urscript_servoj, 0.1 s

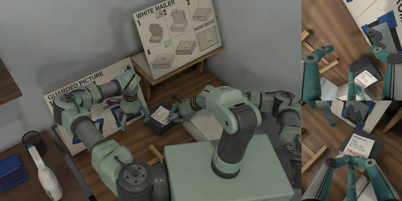R joints 66 29 -87 100 -129 52 -69, 528 22 964, 25 59 -77, 65 -69 -32, 0, tips 0 -7 146, 2 3 144, -9 5 146. L joints 86 36 -102 93 -121 91 54, 527 196 979, 0 0 -100, 92 39 0, 100, tips 0 58 147, 50 -29 147, -50 -29 147. Torso joints 490. Base. Camera -323 228 2056, 66 -9 -75, -14 -99 0
servoj([1.1579, 0.5114, -1.5188, 1.7389, -2.2571, 0.9150, -1.1968]) # right
rq_move(255) # right
set_thumb([0.000, -0.007, 0.146]) # right
set_index([0.002, 0.003, 0.144]) # right
set_middle([-0.009, 0.005, 0.146]) # right
servoj([1.5007, 0.6252, -1.7771, 1.6151, -2.1105, 1.5808, 0.9338]) # left
rq_move(76) # left
set_thumb([0.000, 0.058, 0.147]) # left
set_index([0.050, -0.029, 0.147]) # left
set_middle([-0.050, -0.029, 0.147]) # left
set_torso([0.490])
set_base([0.000, 0.000, 0.0000])

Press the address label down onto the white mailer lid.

servoj([1.1958, 0.4929, -1.5117, 1.7244, -2.2259, 0.9402, -1.2099]) # right
set_thumb([0.000, 0.003, 0.141]) # right
set_index([-0.006, -0.003, 0.138]) # right
set_middle([0.003, -0.001, 0.139]) # right
rq_move(75) # left
set_index([0.051, -0.030, 0.147]) # left
set_middle([-0.050, -0.030, 0.146]) # left
set_base([0.000, 0.000, -0.0001])
